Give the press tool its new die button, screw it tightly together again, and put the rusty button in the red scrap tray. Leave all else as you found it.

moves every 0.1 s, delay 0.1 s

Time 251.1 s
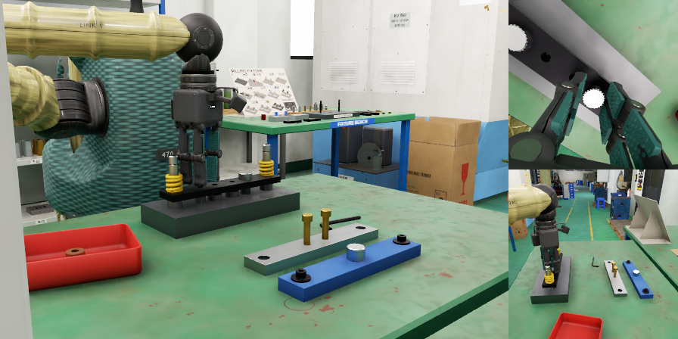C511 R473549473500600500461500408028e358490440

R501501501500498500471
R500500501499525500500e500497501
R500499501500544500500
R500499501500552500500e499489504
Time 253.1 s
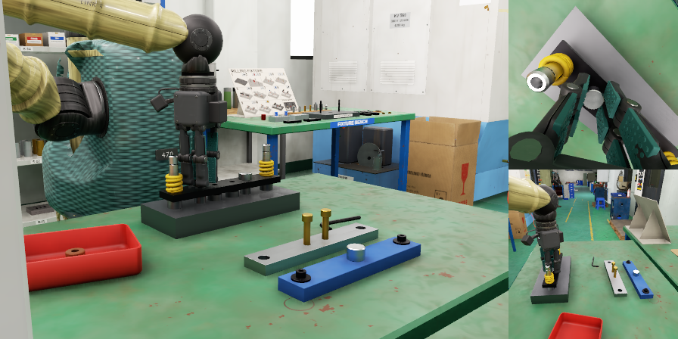C511 R473549473499600500548500588021e358467450

R501500501500553500500e502482510
R500500501500554500500e503482511
R500500501499555500500e503480512
R500500501499555500500
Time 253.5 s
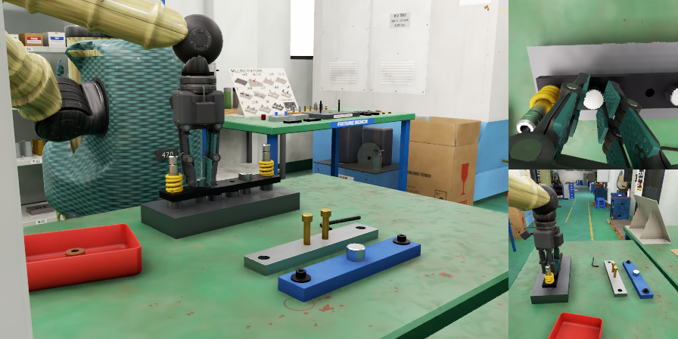C511 R473550473500600500596500526021e359459454

R500500501500555500500e505477515
R500500501500555500500e506477516
R500500501499555500500e507476517
R500499501499546500500
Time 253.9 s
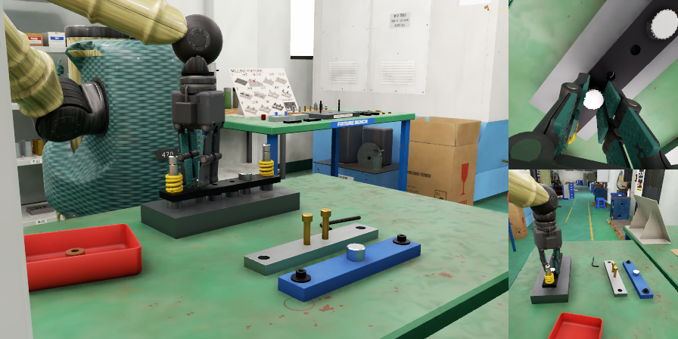C511 R473550473500600500585500447021e362450461

R500499501500525500500
R500499501500508500500
hold
hold
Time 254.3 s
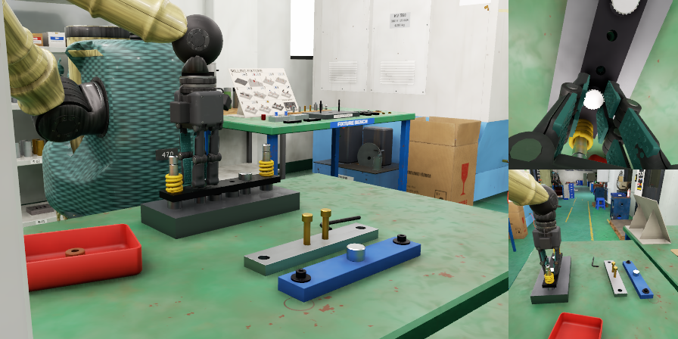C511 R473550473500600500563500422021e364443465

R500499501500498500510
R500499501500493500507
R500499501500475500500e494514489
R500500500500456500500
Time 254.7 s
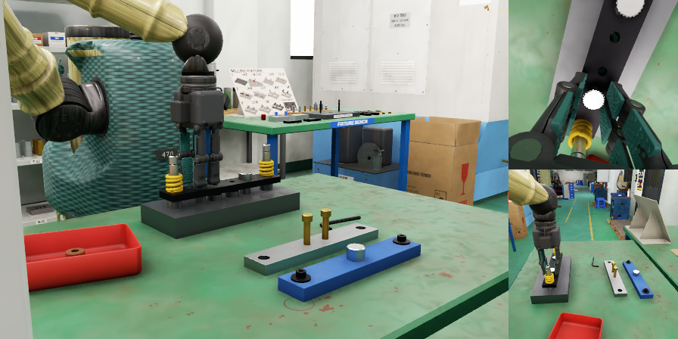C511 R473549474500600500569500428028e364444465

R500500499500447500500e492526482
R501499500500445500500
R501500501500445500500e495524484
R500500500500445500500e495524484
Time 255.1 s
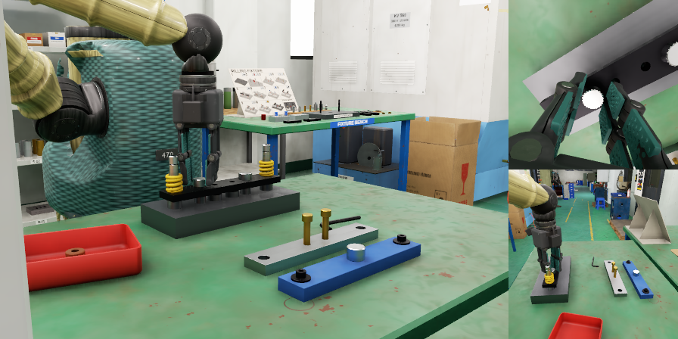C511 R473549474500600500600500498028e360453458

R500501500500446501500
R500500500500446501500e497521488
R501500501500445500500
R500501500501445500500e497520489
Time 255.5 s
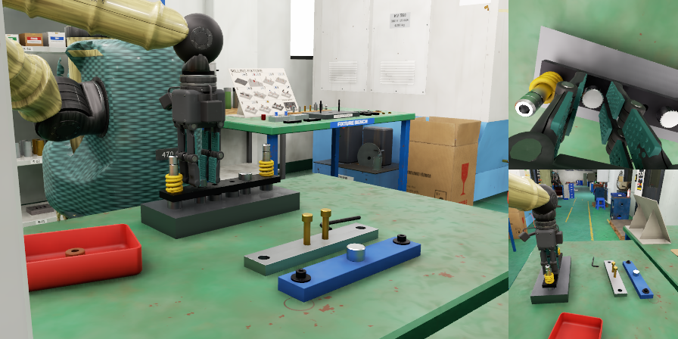C511 R473549474500600500570501572028e359463452

R500500500501447500500e498518490
R501500501500448500500e499518491
R501500501500448500500
R500500500500448500500e499516493
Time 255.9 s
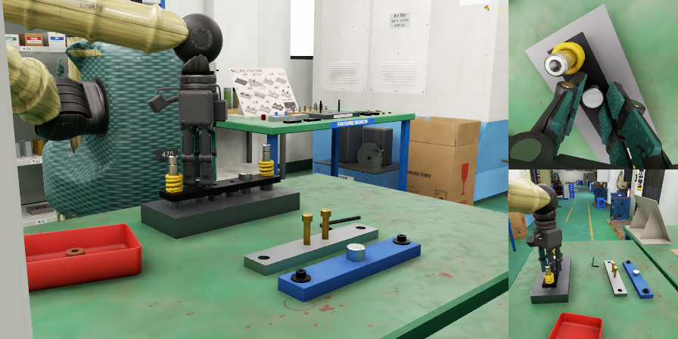C511 R473549474500600500498500600028e358471448

R500499500500448500500
R500500500500448500500e499516493
R500500501500448500500
R501500501500448500500e501514494
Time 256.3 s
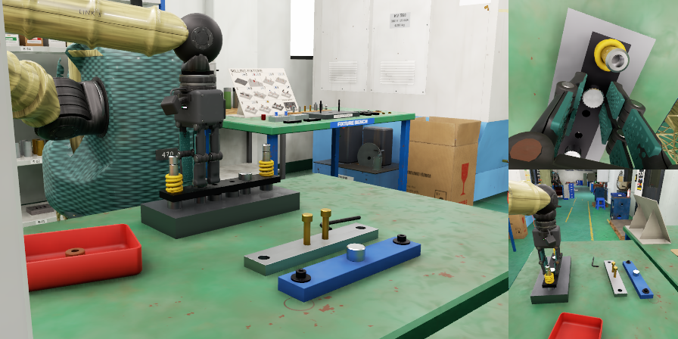C511 R473549473500600500428500570028e357477445

R500500500500448500500
R500500500500448500500e501514495
R500500500500448500500
R500500500500448500500e501514495
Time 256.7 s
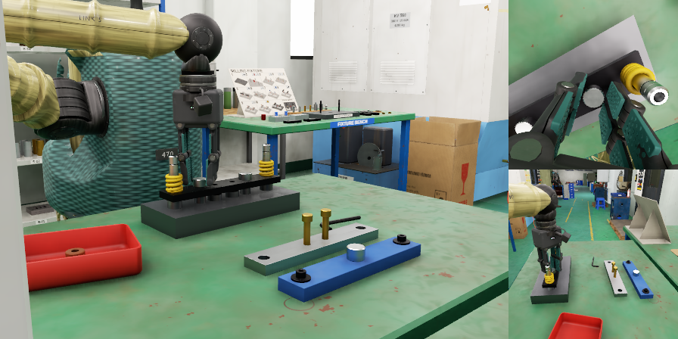C511 R473549473500600500400500499028e357483443

R501500500500448500500
R500501500500448500500e502513496
R500501501500448500500
R500500501500448500500e501513496
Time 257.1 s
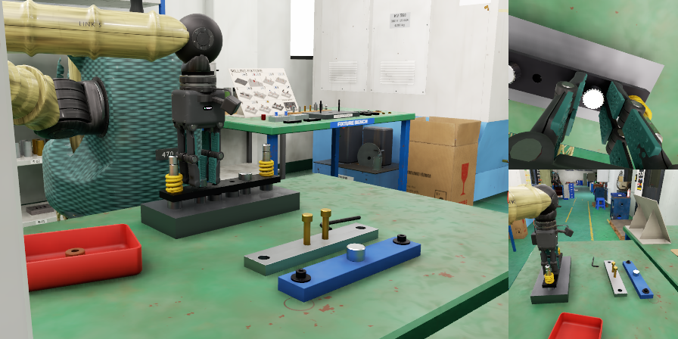C511 R473549473500600500430500429028e358488441

R501500500500455501500
R501500500500474500500
R501500501500498500471
R500500501500525500500e500497501
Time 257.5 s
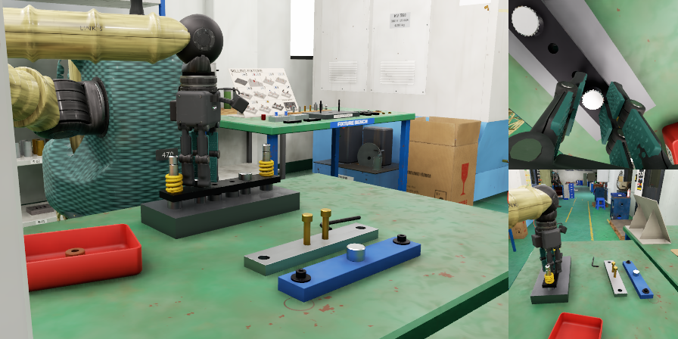C511 R473549473500600500474500404028e358492440

R500500501500544500500
R500500501500552500500e499490503
R500500501500553500500
R500500501500552500500e500489504
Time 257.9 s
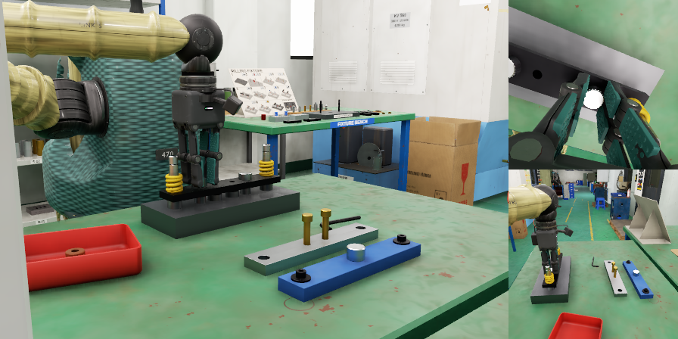C511 R473549473500600500421500438022e358489441

R500500501500552500500
R501500501500552500500e500489504
R501500501499552500500
R501500501500552500500e500488505
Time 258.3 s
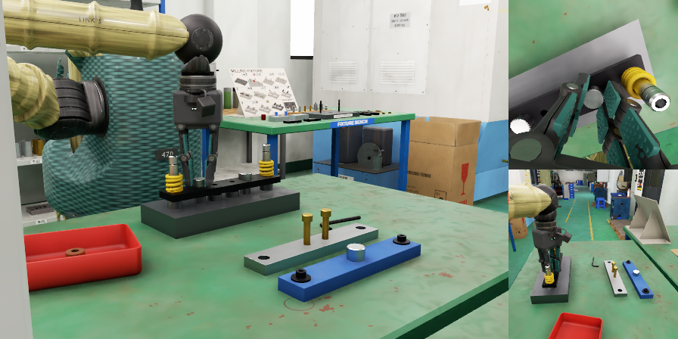C511 R473549473500600500401500511021e357484442

R501500501500553500500
R501500501500553500500e501487505
R501500501500552500500
R501500501500552500500e501487506
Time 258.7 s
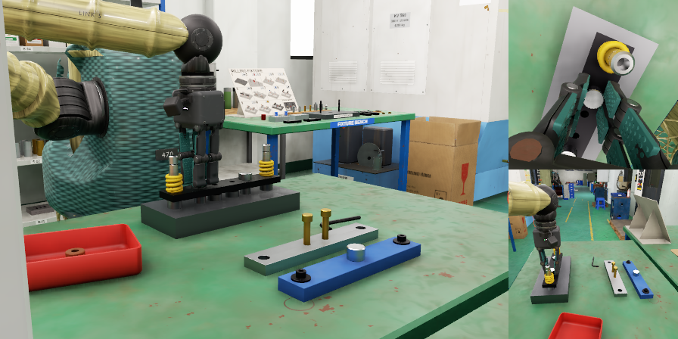C511 R473549473500600500438500578021e357478445

R501500501499552500500
R501500501500552500500e502486506
R501500501500553500500
R501500501500553500500e502485507
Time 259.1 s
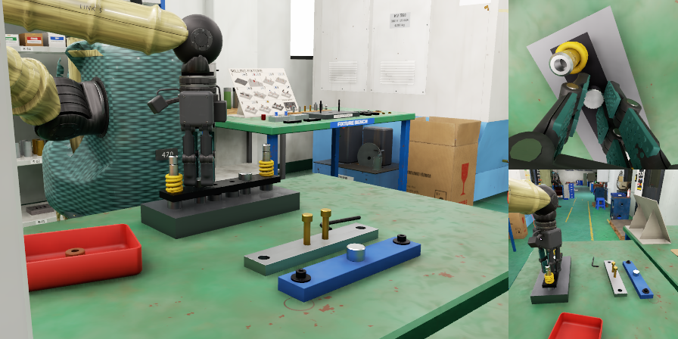C511 R473549473500600500511500599021e358471448

R501500501500552500500
R501500501500552500500e502484509
R501501501499554500500e503482510
R501501501500555500500e504481511
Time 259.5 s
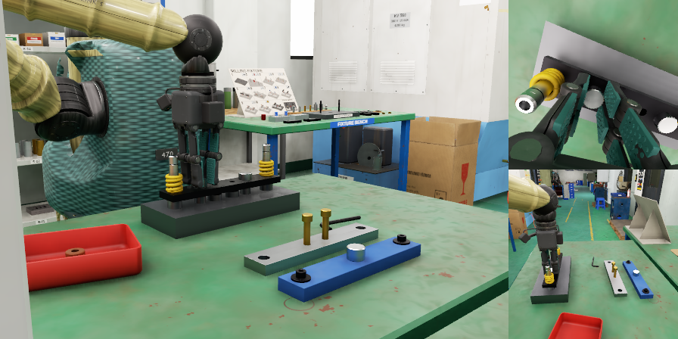C511 R473550473500600500578500563021e359464451

R501501501500555500500e504480512
R500501501500555500500e504480513
R500501501500555500500e505478514
R500501501500555500500e507477515
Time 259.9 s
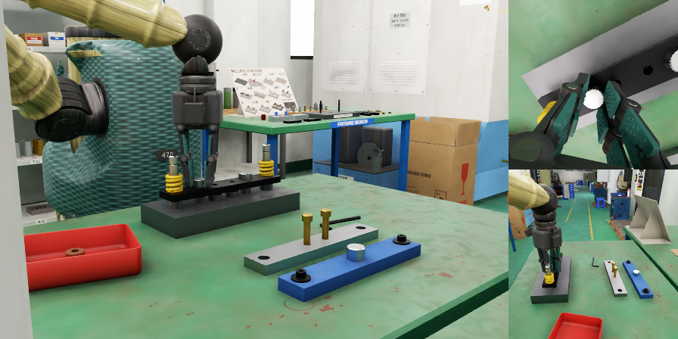C511 R473550473500600500599500485021e360456457

R500500501499554500500e507476517
R500500501499546500500
R500500501500526500500
hold
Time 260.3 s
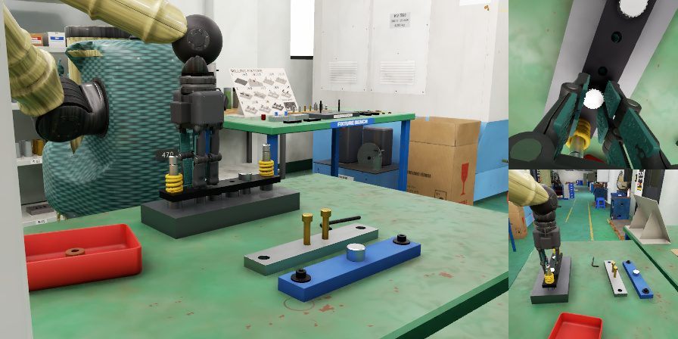C511 R473550473500600500565500424021e363446463

hold
R500500501500498500510
R500500501500493500507e498506495
R500500501500475500500
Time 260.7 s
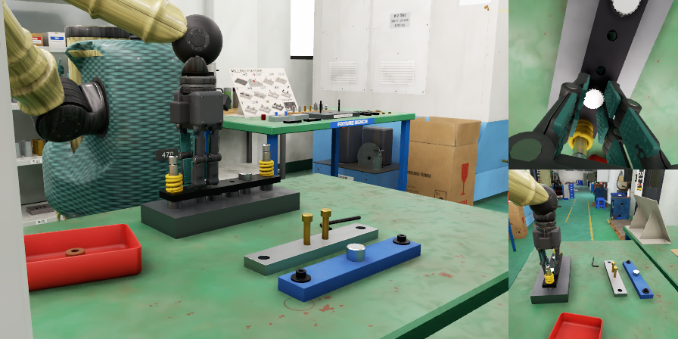C511 R473550474500600500564500424026e363444464

R501500500500456500500e493521484
R500500500500447500500e493526482
R500500500500445500500e493525483
R500499500500445500500e495523485
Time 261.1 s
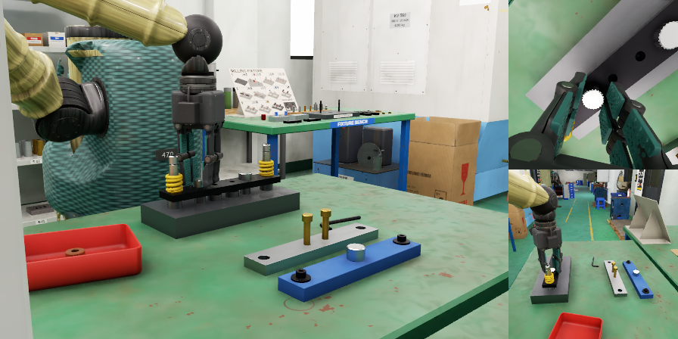C511 R473550474500600500597500477029e361452459

R501500500500445501500e496522486
R501500500500445501500
R500500500500446500500e497520489
R500500501500447500500
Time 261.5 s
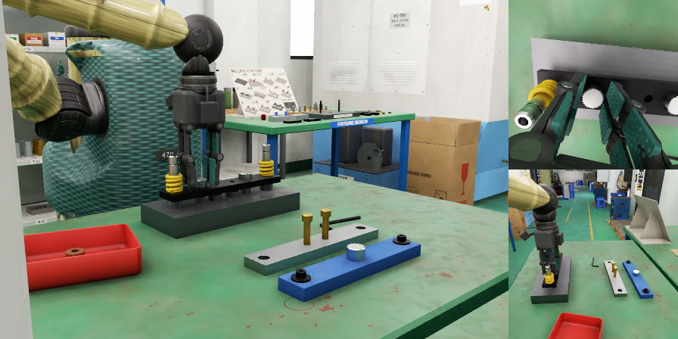C511 R473549473500600500583500556029e359461453

R500501500500448500500e498519490
R501500500500448501500
R500500500500448501500e499518491
R500500501501448500500
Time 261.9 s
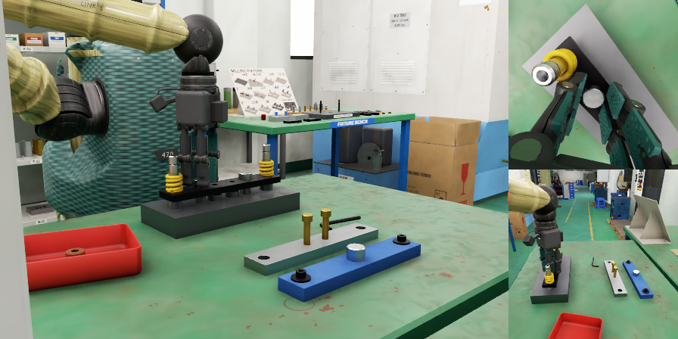C511 R473549473499600499519501598029e358469449

R500501501501448500500e499517492
R501500500500448500500
R501500500500448500500e500516493
R500500501500448500500
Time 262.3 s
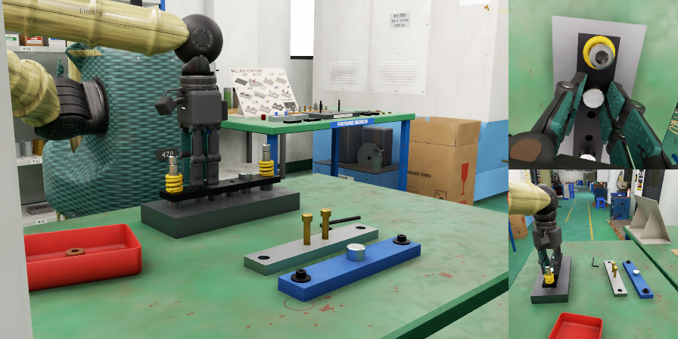C511 R473549473500600500445500583029e358476446

R500500500500448500500e499515494
R500499500500448500500
R500500501500448500500e501513495
R500500501500448500500
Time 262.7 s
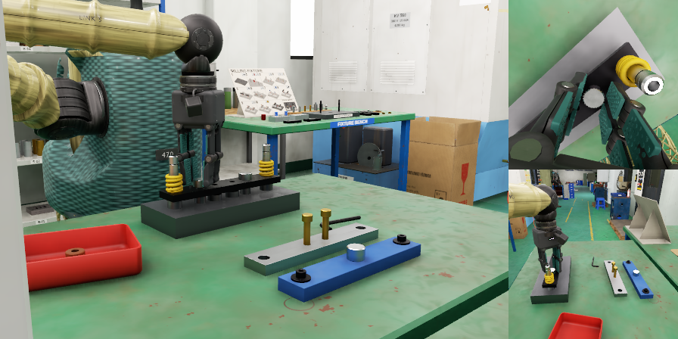C511 R473549473500600500402500520029e357482443

R500500500500448500500e501514495
R501500500500448500500
R500501500500448500500e501513496
R500500500500448500500
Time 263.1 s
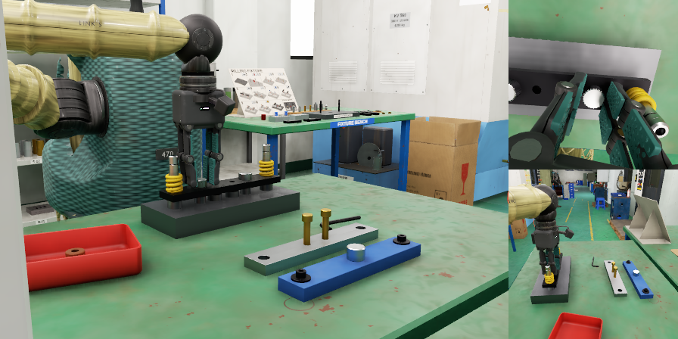C511 R473549473500600500416500446029e358487441

R500500501500448501500e502513496
R501500501500453501500
R501501500500472500500
R500500500500495500471
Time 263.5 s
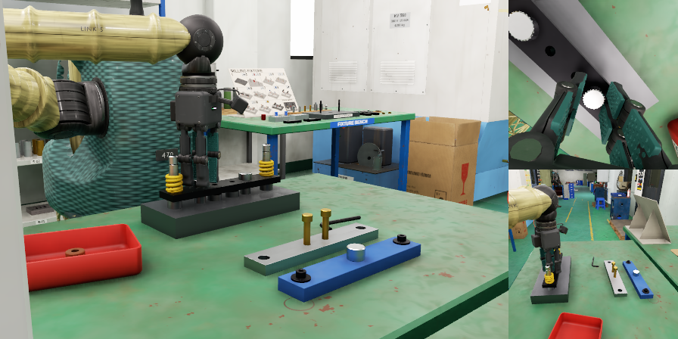C511 R473550473500600500472500404029e358492440

R500500501500522500500e499498500
R501500501500543500500
R501500501500552500500e499489503
R501500501500553500500
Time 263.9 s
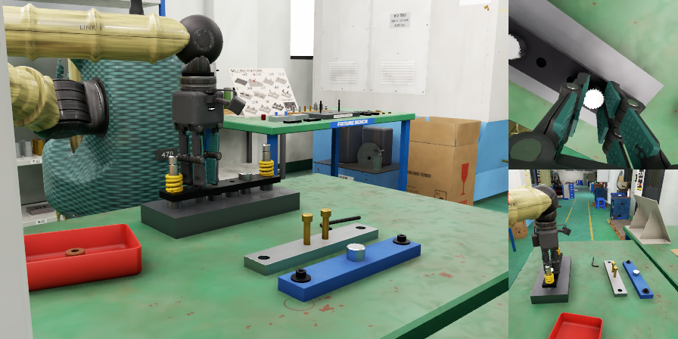C511 R473550473500600500437500422021e358491440

R501500501500553500500e499489504
R501500501499553500500
R501500501499552500500e499490503
R501500501499552500500
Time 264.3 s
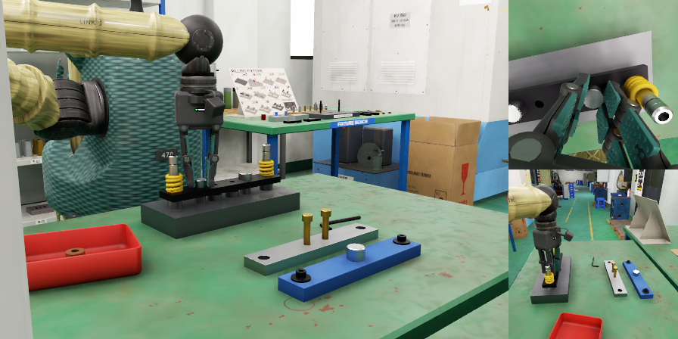C511 R473550473500600500401500490021e358485442

R501500501500553500500
R501500501500553500500e499487505
R500500501499552500500
R500500501499552500500e500487505
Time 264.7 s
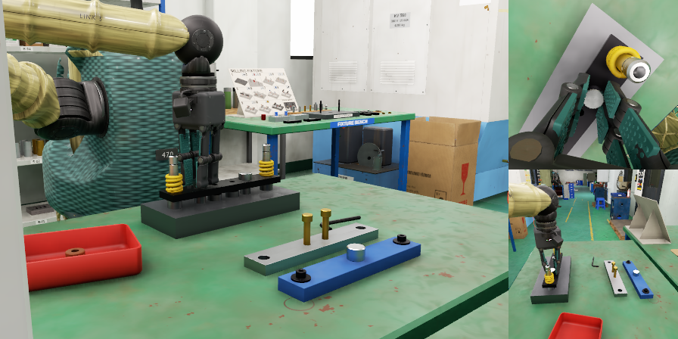C511 R473550473499600500422499563021e358480444

R501500501499552500500
R501500501499552500500e500486506
R501500501499552500500
R500500501499553500500e500485507
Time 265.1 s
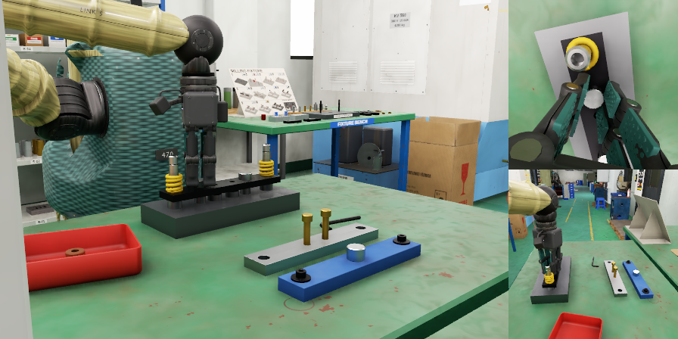C511 R473550473499600500489500599021e358474446

R500500501499553500500
R500500501499552500500e502483508
R500500501499552500500
R500500501499554500500e503482510
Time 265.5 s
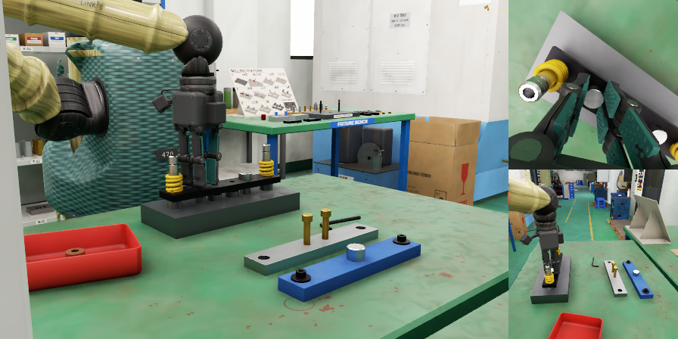C511 R473550473500600500562500578021e358467450

R500500501500555500500
R500500501500555500500e504481511
R500500501500554500500
R500500501500555500500e506479513
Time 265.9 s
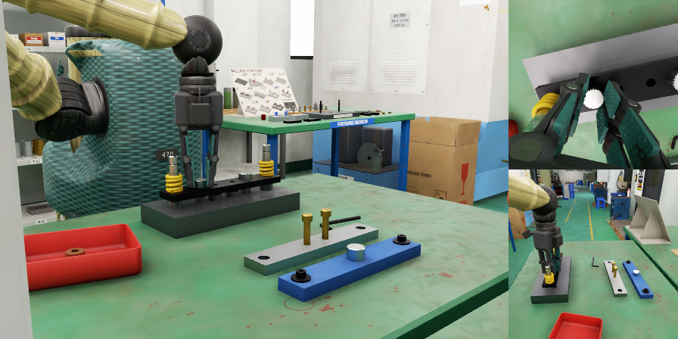C511 R473550473500600500600500508021e359459454

R500500501500555500500e506479514
R500500501500555500500e507477516
R500500501500548500500e507479516
R500500501500528500500
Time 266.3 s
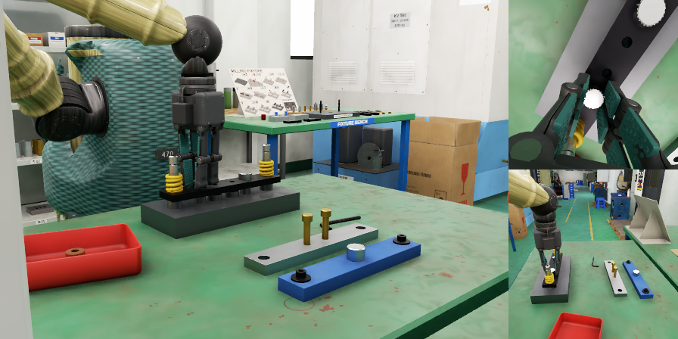C511 R473550473500600500574500433021e362449461

hold
hold
R501500501500498500510
R501500501500493500507
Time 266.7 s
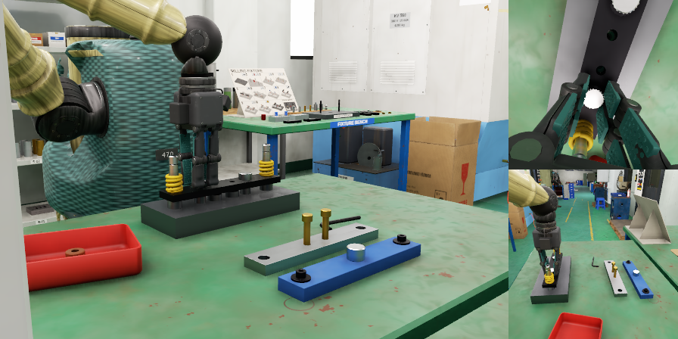C511 R473550473500600500563500423021e363446463

R501499501500475500500e497512491
R500499500500456500500e494521485
R499500499500447500500e493525483
R500500500500445500500e495524484
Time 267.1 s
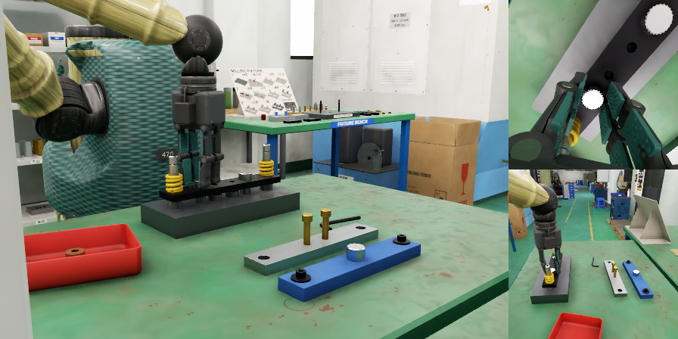C511 R473550473500600500591500458028e361451460

R501500501500445500500e496523485
R501500501500446500500e497522487
R500500500500446500500e497521488
R500500500500445500500e497520489
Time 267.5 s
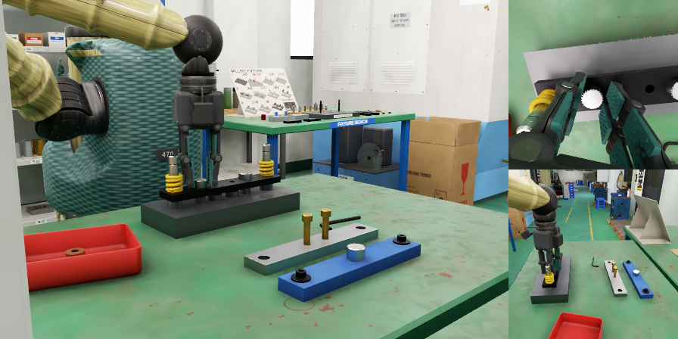C511 R473550474500600500593500538028e359461453

R500500500500446500500
R500500500500448501500e499518491
R501500500500448500500
R501501500500448500500e499517492
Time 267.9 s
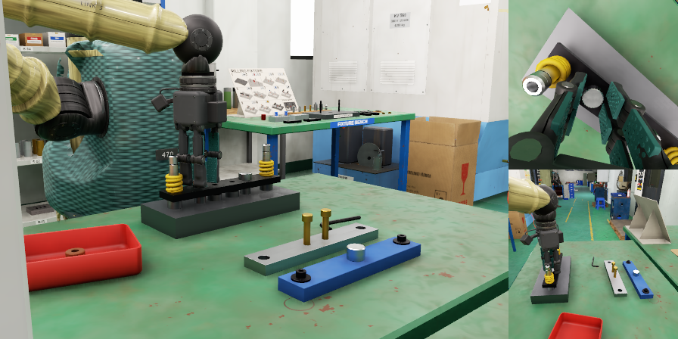C511 R473550473500600500538500593028e358468449

R500500501500448500500
R500500501500448500500e499515493
R500500501500448500500e499517492
R500500500500448500500
